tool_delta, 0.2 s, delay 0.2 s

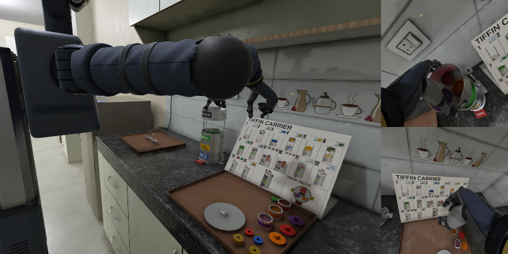R 245 108 686, -5 94 34, 99 0 14, 16, tips 15 25 124, 15 69 126, 6 43 74, -10 40 66, -21 39 60. L 134 146 1006, 5 100 4, -78 6 -62, 96, tips 16 23 117, 21 -117 118, 4 -116 120, -13 -113 119, -28 -108 100. Base. Camera 426, 1 23 97, 100 -4 0

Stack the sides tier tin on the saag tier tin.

R500500500500500500501t500500500i499500499m500500500r500500500l500500499 L499500500500500500500t496483505i498521506m501510502r502512504l500499500 B500500500
